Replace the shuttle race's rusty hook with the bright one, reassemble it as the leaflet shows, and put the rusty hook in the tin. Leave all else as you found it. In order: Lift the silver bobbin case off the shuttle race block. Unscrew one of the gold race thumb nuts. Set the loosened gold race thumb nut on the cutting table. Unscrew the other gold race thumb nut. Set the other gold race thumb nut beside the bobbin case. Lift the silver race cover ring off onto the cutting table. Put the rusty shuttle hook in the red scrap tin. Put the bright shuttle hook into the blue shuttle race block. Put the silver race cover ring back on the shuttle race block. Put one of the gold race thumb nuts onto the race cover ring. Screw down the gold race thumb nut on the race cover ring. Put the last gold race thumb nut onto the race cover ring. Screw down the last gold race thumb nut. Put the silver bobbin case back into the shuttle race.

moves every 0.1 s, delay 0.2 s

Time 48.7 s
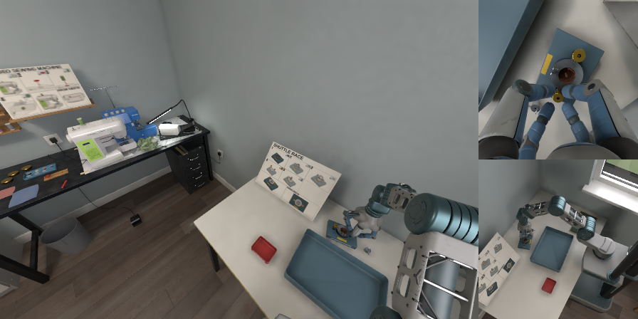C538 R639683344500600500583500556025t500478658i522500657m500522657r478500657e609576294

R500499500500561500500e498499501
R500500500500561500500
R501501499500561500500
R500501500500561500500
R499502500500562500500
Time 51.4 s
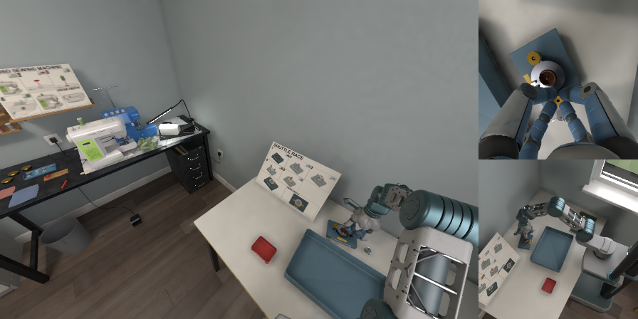C538 R639684344500600500600500494012t500485657i515500657m500516658r484500657e607575296

R501500500500438500500
R501500500500438500500e506503493
R501500500500439500500
R501500500500439500500
R501500500500439500500
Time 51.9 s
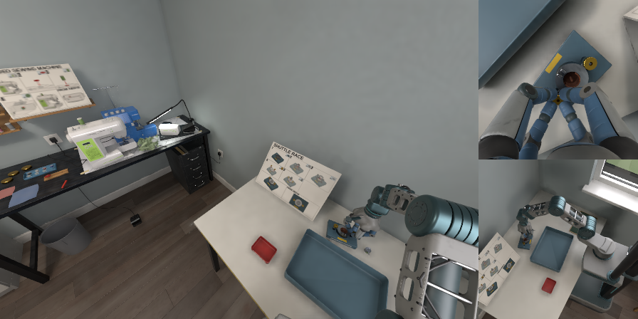C538 R639684344500600500548500588012t500485657i515500657m500516658r484500657e610577294

R501500500500438500500
R501500500500438500500
R501500501500439500500
R501500501500439500500
R500500501500438500500
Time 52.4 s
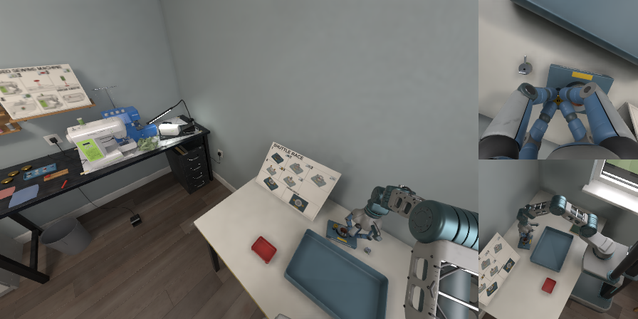C538 R639684344500600500442500582012t500485657i515500657m500516658r484500657e612578292

R500500501500438500500
R500500500501439500500
R500500500501439500500
R500500500500442499500t500509495i488500493m500485492r513500493
R500500500500463499500t500503499i496500498m500495498r504500498
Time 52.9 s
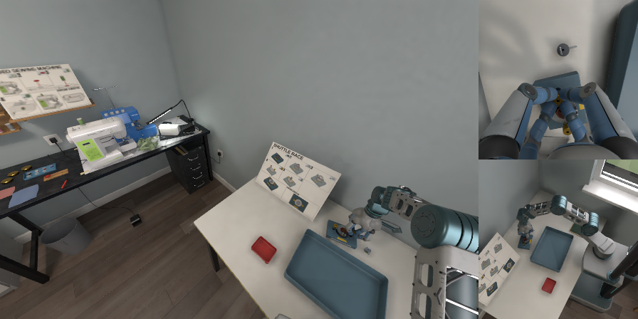C538 R639684344500600500401500484012t500485657i515500657m500516658r484500657e613580290

R500500500500486500500t500499500i501500500m500501500r499500500
Rt500497500i503500500m500503500r497500500
Rt500495500i505500500m500505500r495500500
Rt500493500i507500500m500506499r494500500
Rt500495500i505500500r496500500
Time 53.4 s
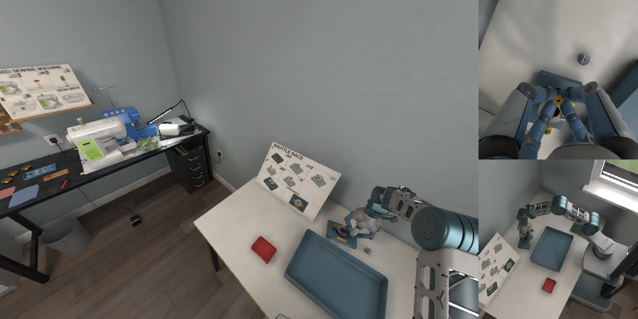C538 R639684344500600500418500443016t500483658i518500657m500518658r481500657e613580289

Ri502500501m500502500r499500500
hold
hold
R500497500500525500500
R500495500500550500500
R500496500500561500500e499497500
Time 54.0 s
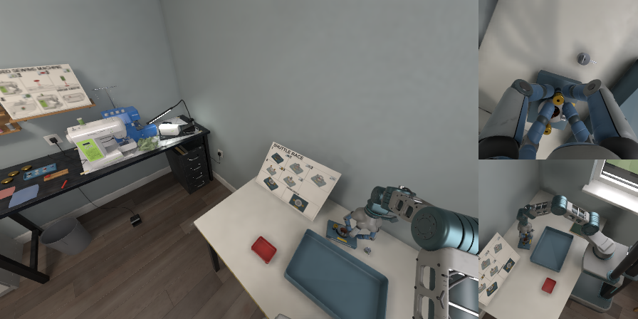C538 R639684344500600500418500443027t500477658i522500658m500523658r478500657e613581289

R500499500500561500500
R500500500500561500500
R500500500500561500500
R500500500500562500500
R501500500500562500500
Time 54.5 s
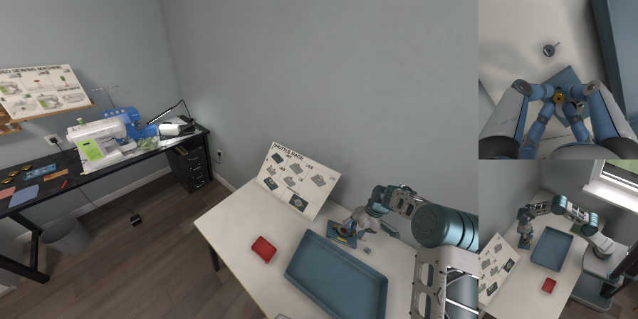C538 R639683344500600500408500540027t500477658i522500658m500523658r478500657e612579290

R500500500500561500500
R500500500500561500500
R500500499500562501500
R500499500500562500500
R500499500500561500500
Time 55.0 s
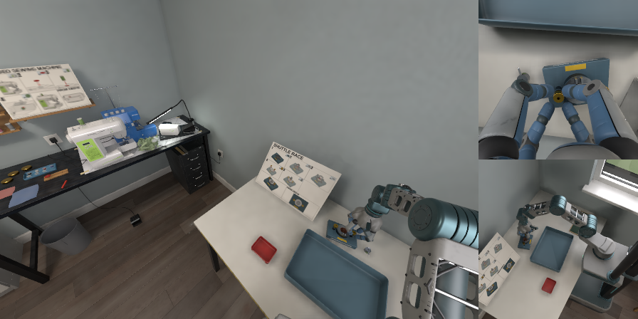C538 R639683344500600500496500600027t500477658i522500658m500523658r478500657e610577292

R499500500500561500500
R500500500500561500500
R500500500500561500500
R500500500500562500500
R500500500500562500500
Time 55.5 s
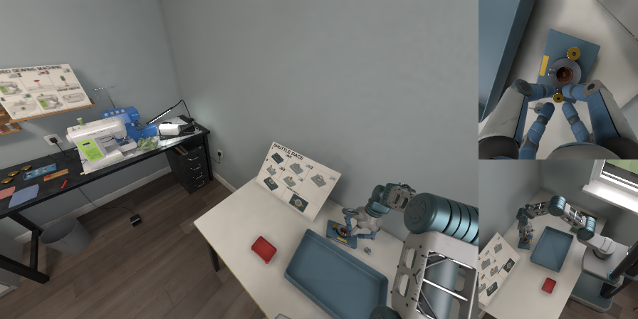C538 R639683344500600500588500547027t500477658i522500658m500523658r478500657e609575295

R500500500500561500500
R500500500500561500500e498499501
R500501500500561499500
R501502500500562499500
R500503500500562500500
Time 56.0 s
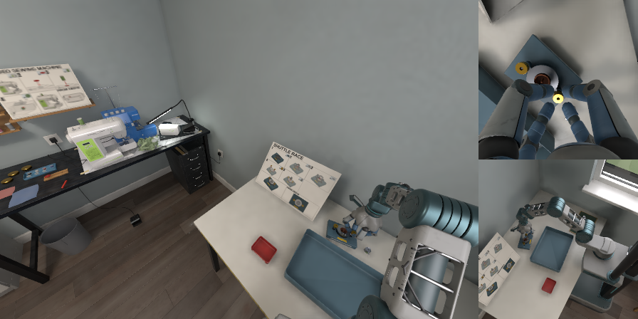C538 R639683344500600500580500440027t500477658i522500658m500523658r478500657e607575296

R500503500500557500500t500505500i494500500m500494500r504500500
R500502500500536500500
R500500500500514500500t500505500m500494500r504500500
Rt500505500i494500500m500494500r505500501
Rt500505500i494500500m500498500r504500501
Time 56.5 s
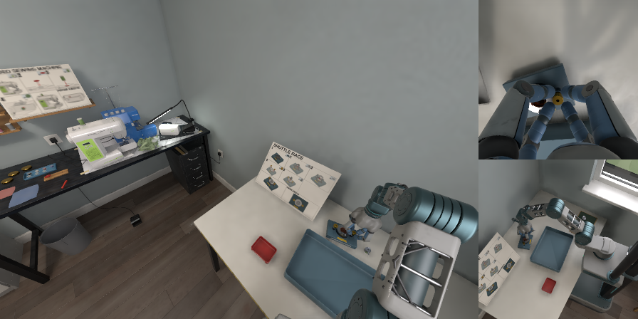C538 R639684344500600500495500400020t500480658i519500658m500519658r480500657e605575298

R500500500t500501500i497500500m500499499r502500500
Rt500505497i493500496m500491495r507500496
Rt500509495i486500492m500484492r513500492
R500500500500496500500t500509495
R500500500500475500500
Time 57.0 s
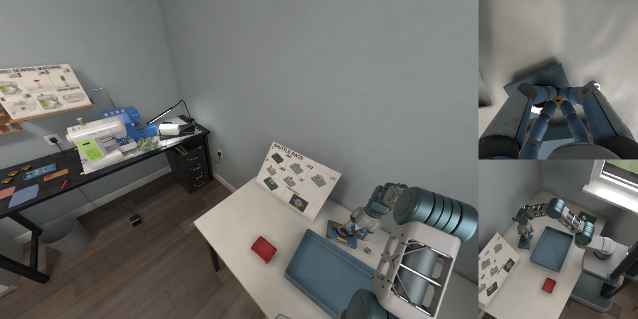C538 R639684344500600500493500400015t500483658i516500659m500517658r483500658e605575298

R500499500500452500500
R500499500501441500500i486500492r513500493
R500500500501439500500t500510495i485500491m500484491r515500492
R500499500500438500500t500511494i483500490m500482490r517500491
R500499499500438500500m500481490r518500490
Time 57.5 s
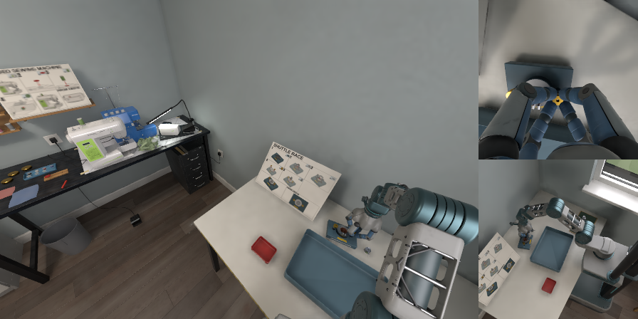C538 R639684344500600500548500412013t500484657i515500658m500516658r483500657e606575297

R500499499500439500500
R500499499500439500500i483500490
R500499499500438500500
R500499499500438500500
R501499499500439500500e506504494
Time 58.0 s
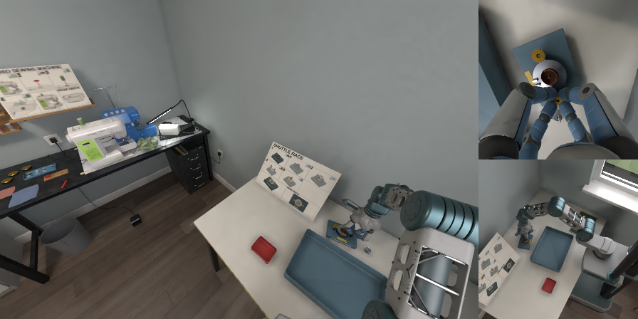C538 R639684344500600500600500505012t500484657i514500657m500515658r484500657e608575296

R501499499499439500500
R501499499500439500500
R501499500500439500500
R501499500500438500500
R501499500500438500500
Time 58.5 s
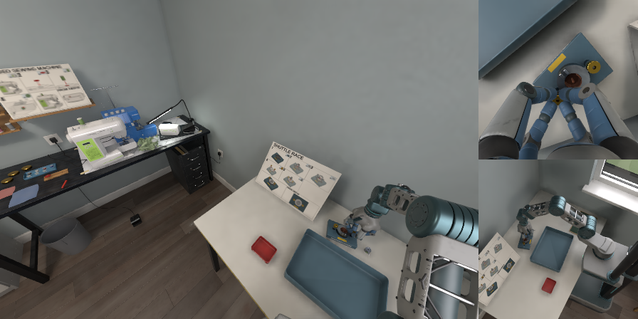C538 R639684344500600500538500592012t500484657i515500657m500515658r484500657e610577293

R501499500500439500500
R501499500500439499500
R501499500500439499500
R501499500500438500500
R501499501500438500500
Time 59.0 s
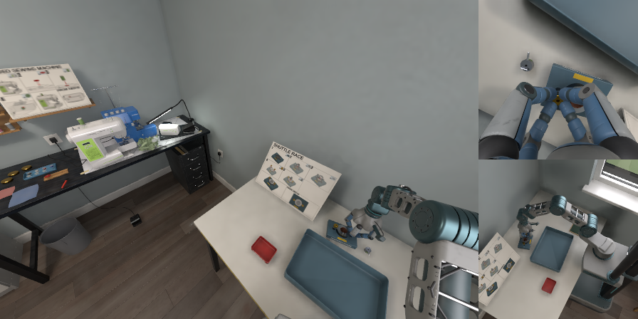C538 R639684344500600500433500575012t500484657i515500657m500516658r484500657e612578291

R501499501500439500500
R501499501501439500500
R500499501501442500500t500508496i486500492m500486492r513500493
R500499501501463499500t500503499i495500498m500495498r505500498
R500499501500486499500t500499500i501500500m500501500r499500500
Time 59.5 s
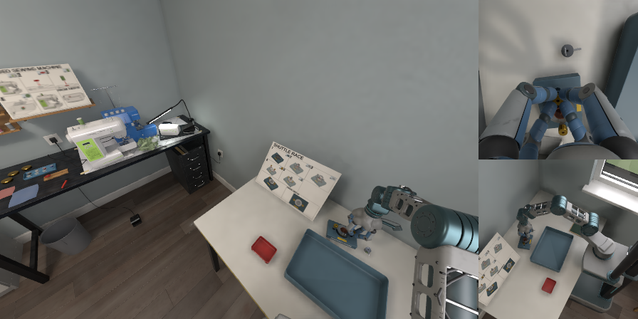C538 R639684344499600500404499473012t500484657i515500657m500516658r484500657e613580290

Rt500497500i503500500m500503500r497500500
Rt500495500i505500500m500505500r495500500
R500500500
Rt500498500r498500500
Rt500499500i503500500m500502500r499500500
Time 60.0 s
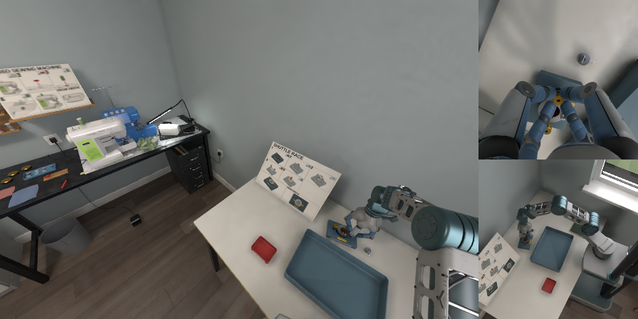C538 R639684344500600500418500443019t500481657i518500658m500519658r481500657e613580289

Rt500499500
Rm500501499
Rr499500500
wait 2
R500498500500525500500
R500496500500550500500e500499499
R500496500500561500500e499497499
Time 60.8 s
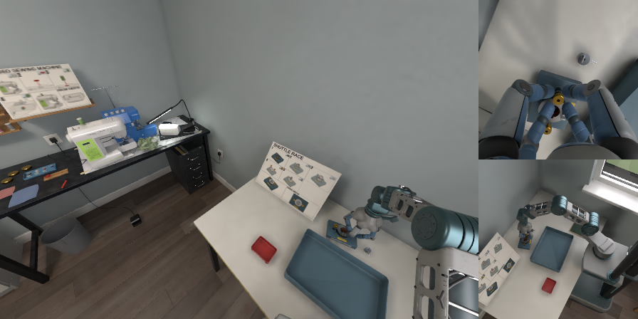C538 R639684344500600500418500443025t500478657i522500658m500522657r478500657e613580289

R500499499500561500500
R500500500500561500500
R500500501500561500500
R500499500500562500500
R500500500500562500500
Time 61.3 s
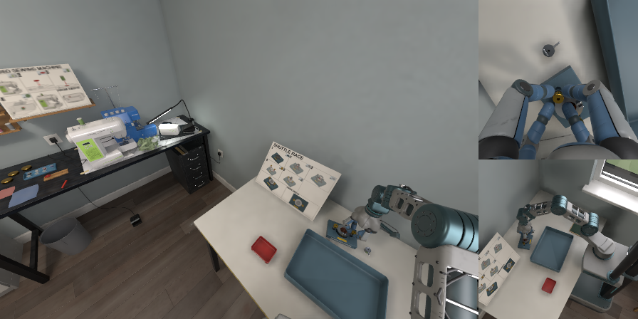C538 R639683344500600500408500540025t500478657i522500658m500523657r477500657e612578290

R500500500500561500500
R500500500500561500500
R500500500500562500500
R500500500500562500500
R500500500501561500500
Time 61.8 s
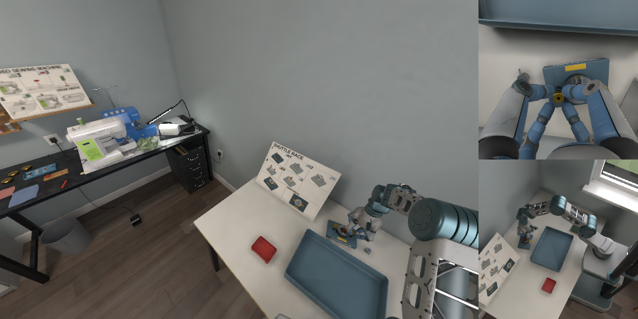C538 R639683344500600500496500600025t500478657i522500658m500523657r477500657e610577292

R500500499501561500500
R500500500500561500500
R500500500500561500500
R500500500500562500500
R500499499500562500500
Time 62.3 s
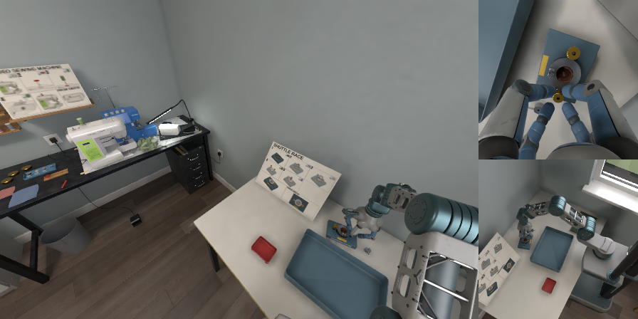C538 R639683344500600500589500547025t500478657i522500658m500523657r477500657e609575294

R500499500500561500500
R500500500500561500500e499500501
R500501500500561500500
R501502499500561500500
R500503500500562500500
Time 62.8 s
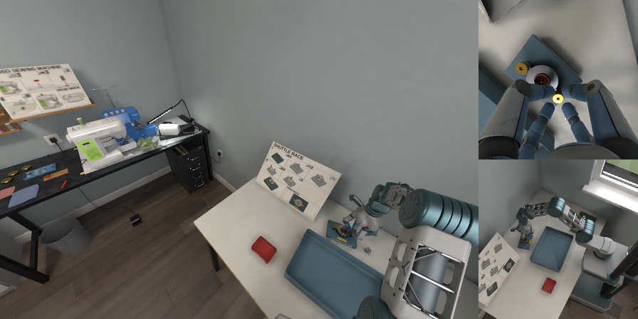C538 R639683344500600500580500440026t500478657i522500658m500523657r477500657e607575296

R499503500500558500500t500504500i494500500m500496500r505500500
R500501500500537500500
R500500500t500504500m500496500
Rt500504500i494500500m500495500r505500500
Rt500504500i499500499m500495500r505500500
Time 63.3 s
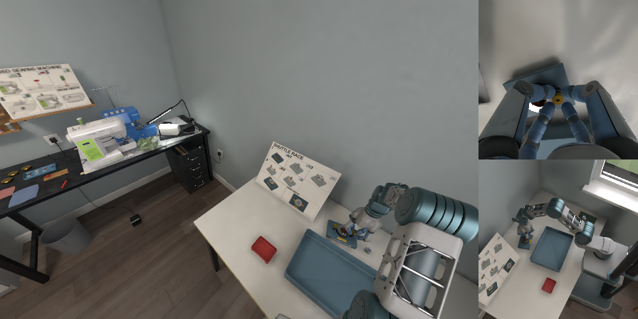C538 R639684344499600500495500400021t500481657i519500658m500520657r480500657e605575298

Rt500502500r500500499
Rt500502499i494500497m500497498r504500498
Rt500506496i487500494m500491495r510500494
R500500500500496500500t500509495i484500493m500488493r514500493
R500500500500475500500
R500499500500453500500m500488494r514500494
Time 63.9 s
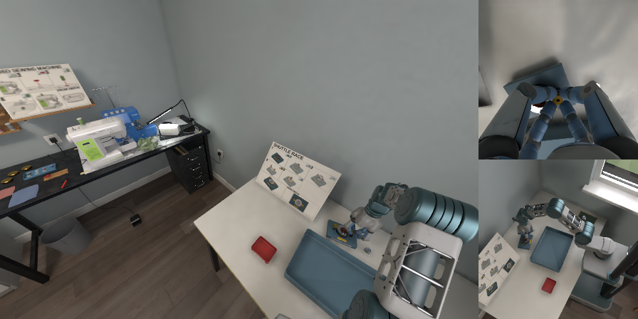C538 R639684344500600500493500400014t500484657i516500658m500516657r483500657e605575298

R500499500500441500500i484500492m500487493r515500493
R500499500501439500500t500510495i482500491m500485492r516500492
R500499500501438500500t500511495i481500490m500484491r518500490
R500499500500438500500
R500499500500439500500
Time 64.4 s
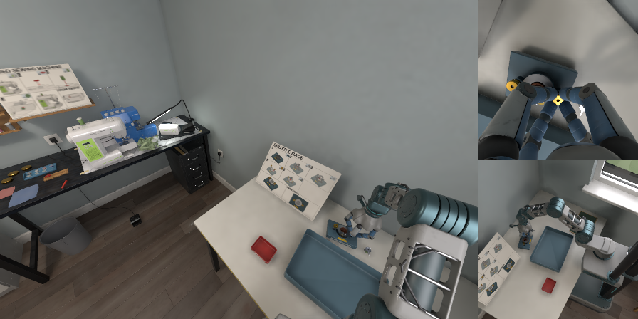C538 R639684344500600500566500425012t500484657i515500658m500516657r484500657e607575297

R500499500500439500500
R500499499500438500500
R500499499500438500500
R501499500500439500500
R501499500500439500500
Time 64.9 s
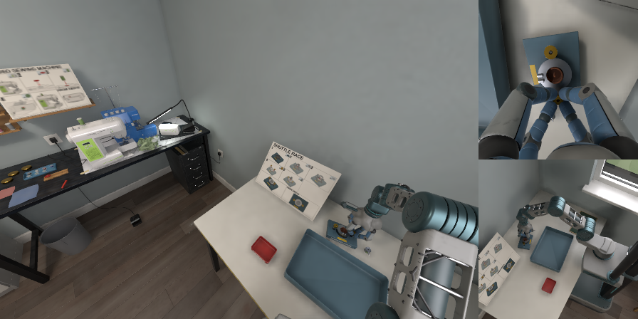C538 R639684344500600500596500528012t500485657i515500658m500516657r484500657e608575295

R501499500500439500500
R501499500500438500500
R501498500500438500500
R501498500500439500500
R501498500500439499500
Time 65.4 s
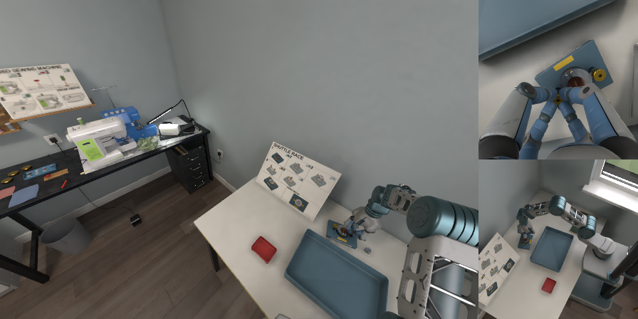C538 R639684344500600500517500599012t500485657i515500658m500516657r484500657e610577293

R500498500500439499500e503505494
R500498500500439500500
R500500500500438500500
R500500500500438500500
R500500500500438500500
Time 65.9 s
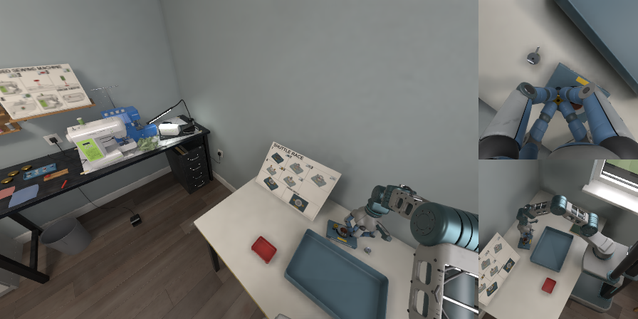C538 R639683344500600500419500558012t500485657i515500658m500516657r484500657e612579290

R500500500500439500500
R500500500500443500500
R500500500500463500500
hold
hold
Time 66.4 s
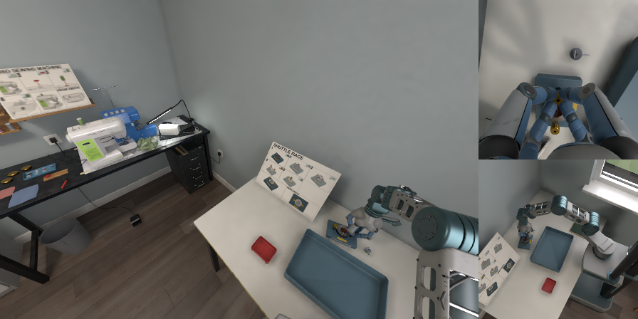C538 R639683344500600500411500453012t500485657i515500658m500516657r484500657e613580289

hold
R500498500
R500496500
R500493500
R500491499500501500500
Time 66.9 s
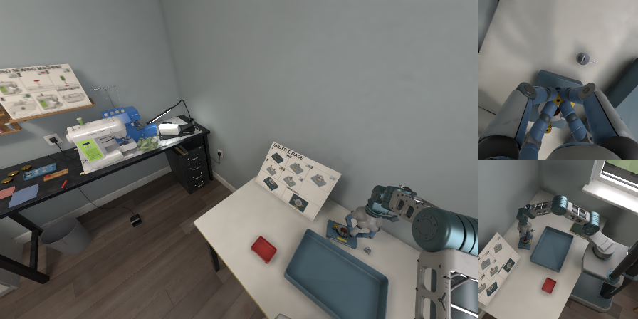C538 R639683344500600500418500443012t500485657i515500658m500516657r484500657e613580289

R503489497500506500500
R507488494500513500500
R513490490500522500500
R517493486500530500500
R520497482500536500500
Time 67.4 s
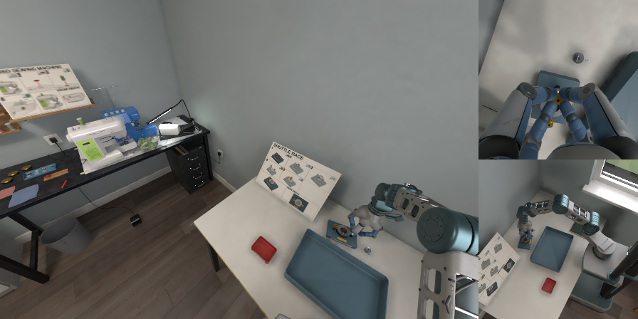C538 R640678343500600500413500451012t500485657i515500658m500516657r484500657e613578287

R522499481500540500500
R523501480500542500500
R523502481500543500500
R523503481500542500500
R523505481500542500500
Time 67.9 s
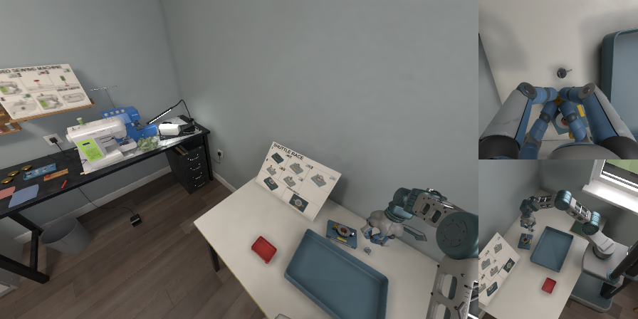C538 R651677334500600500401500515012t500485657i515500658m500516657r484500657e617575282

R523506481500542500500
R523507481500542500500
R523508481500542500500
R523510480500542500500
R522512480500542500500
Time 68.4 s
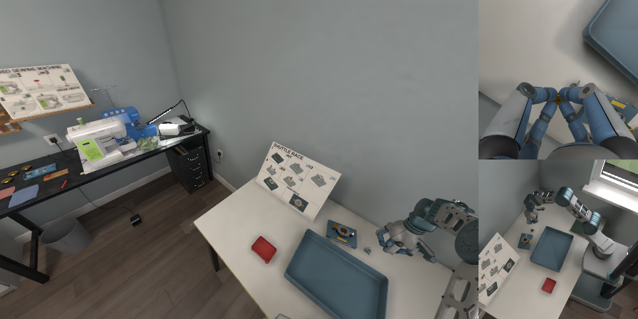C538 R663679324500600500440500580012t500485657i515500658m500516657r484500657e623576278

R522513481500541500500
R521514483500539500500
R519516484500535500500
R515518487500528499500
R511518491500520499500
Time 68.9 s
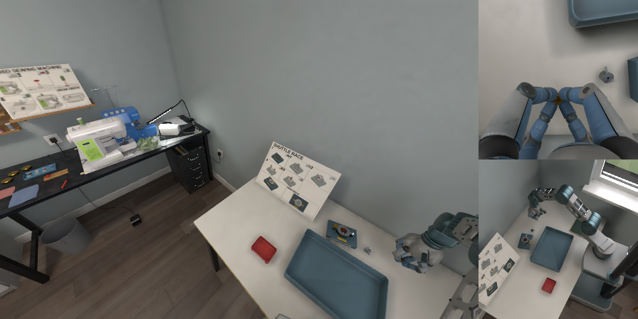C538 R675686314500600500511500599012t500485657i515500658m500516657r484500657e630579275

R506516495500512500500
R503513497500505500500
R501508499
R500504500
hold
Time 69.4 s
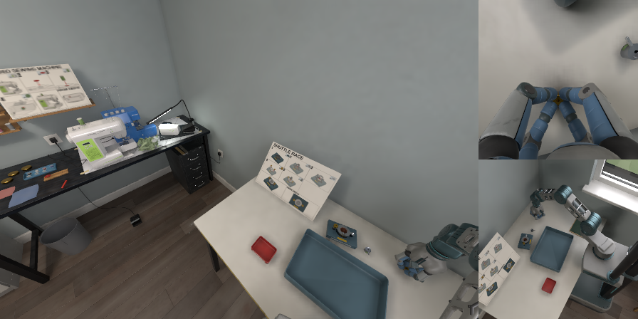C538 R680695310500600500542500591012t500485657i515500658m500516657r484500657e635585275

hold
R500500500
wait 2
R500500500500501500500t500505497i490500495m500492496r509500496
Rt500500499i501500500m500499500r501500500
Rt500498500i502500500m500502500r498500500
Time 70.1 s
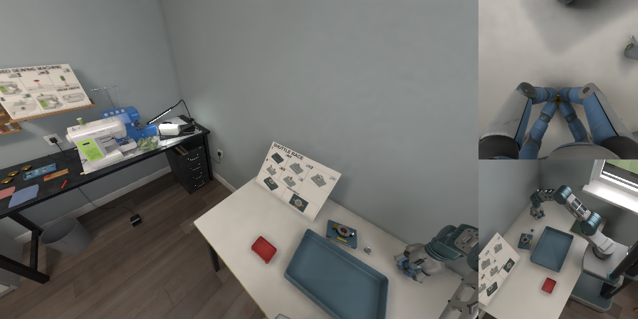C538 R680696310500600500542500591012t500485657i515500658m500516657r484500657e635586275

Rt500496500i504500500m500504500r496500500
Rt500495500i506500499m500506499r495500499
Rt500495500i506500499m500506500r495500499
Ri504500500m500503501r497500500
Ri501500500m500501501
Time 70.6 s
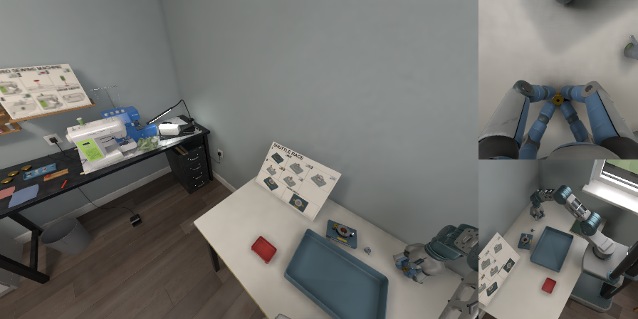C538 R680696310500600500543500590022t500480657i520500658m500520657r479500657e635586275

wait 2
R500498500
R500495500
R499491500
R498488501500501500500
R495484504500506500500
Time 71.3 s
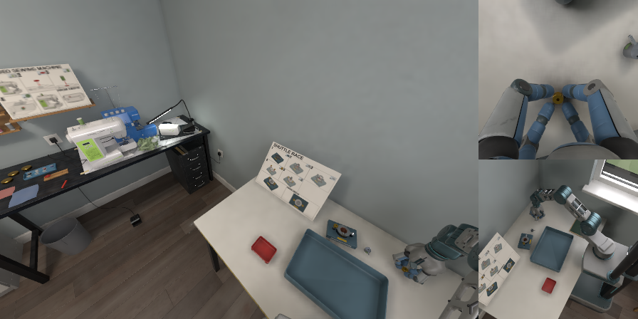C538 R680695310500600500543500590026t500477657i523500657m500522658r477500657e635585275

R491481507500513500500e492488498
R484480512500521500500
R479481515500528501500
R474483520500532501500
R473486521500535500500
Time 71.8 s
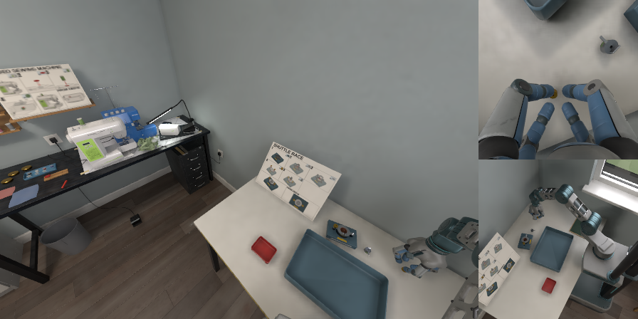C538 R676687313501600500559500581026t500477657i523500657m500522658r477500657e631580275

R472488521500537500500
R472489521500537500500
R471490522500537501500
R471492522500538501500
R472493521500538500500
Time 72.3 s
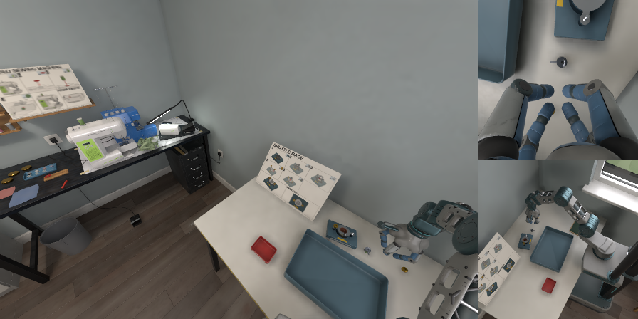C538 R662679323501600500595499530026t500477657i523500657m500522658r477500657e620573281

R471494521500537500500
R471495521500537500500
R471496522500538500500
R471497522500538500500
R471498522500538501500
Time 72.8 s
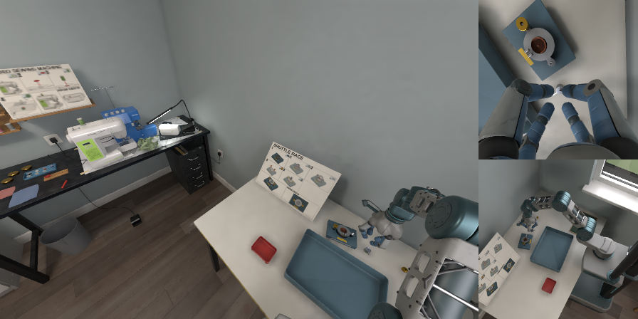C538 R647675335500600500593500463026t500477657i523500657m500522658r477500657e610569288

R471500522500538501500
R472502521500538500500
R473504520500535500500
R476506518500532500500
R481509515500526500500
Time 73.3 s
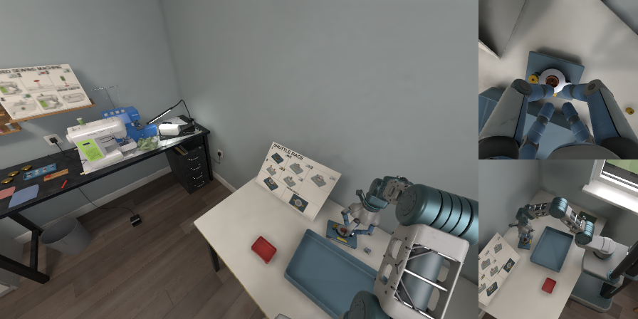C538 R631675346500600500548500412026t500477657i523500657m500522658r477500657e600569296

R485510512500519500500
R491510507500512500500
R496509503
hold
R500501500500500500500
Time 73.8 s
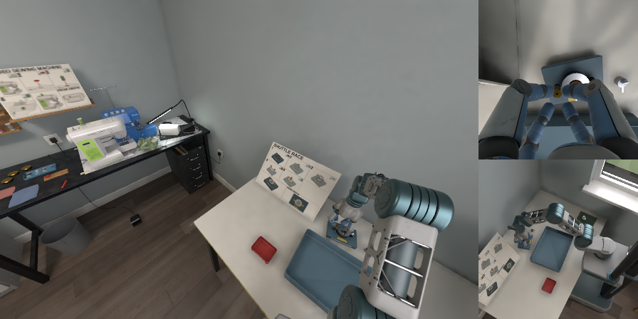C538 R622680353500600500507500400026t500477657i523500657m500522658r477500657e594572302

hold
hold
R500502499
R500504499
R500507499
R500509500
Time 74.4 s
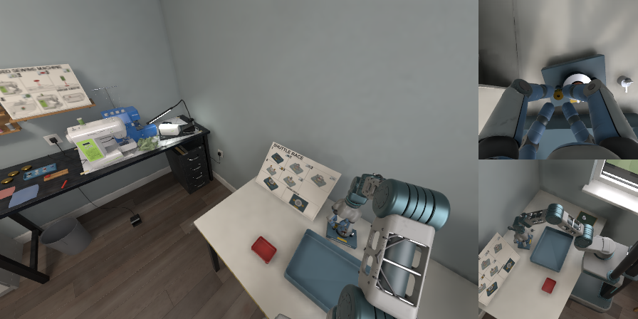C538 R622681354500600500506500400026t500477657i523500657m500522658r477500657e594573303

R500508500
R500505500t500504501i495500500m500495500r505500500
hold
Rt500504500i495500500m500495500r505500500
Rt500506500i495500500m500494500r505500500
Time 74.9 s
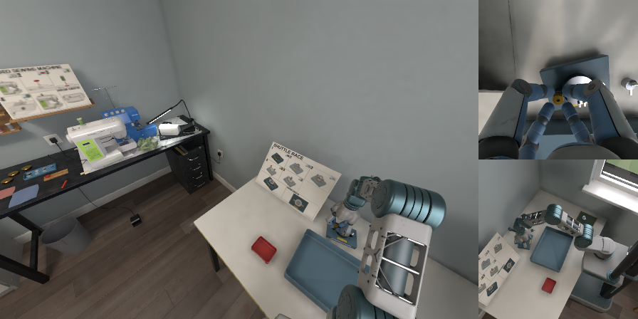C538 R622685353500600500506500400025t500478657i522500657m500522658r478500657e595575304

Rt500506500i495500500m500495500r505500500
Ri495500500m500499500r505500500
Rt500504498i493500497m500492496r506500497
Rt500508494i487500492m500485491r513500492
R500501500500496500500t500512492i481500488m500479488r519500488
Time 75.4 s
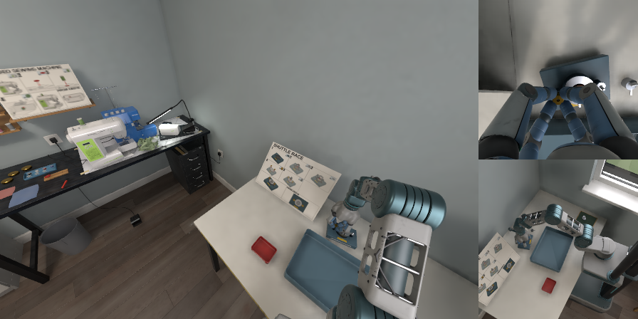C538 R622685354500600500506500400015t500484659i516500659m500517659r483500659e595575304

R500500500500475500500i482500489m500481489r518500489
R500499500501453500500t500511494i483500490r517500490
R500499500501441500500
R500499500500439500500m500482490r517500491
R500499500500438500500
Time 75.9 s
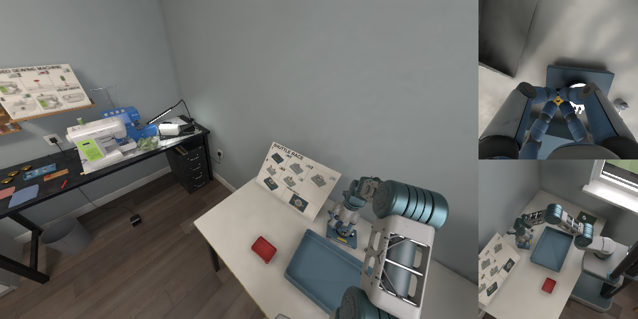C538 R622685353500600500549500413012t500484657i515500657m500516657r484500657e596575304

R500499500500438500500
R500499500500439500500
R500499500500439500500
R500499499500438500500
R501499499500438500500e507503494
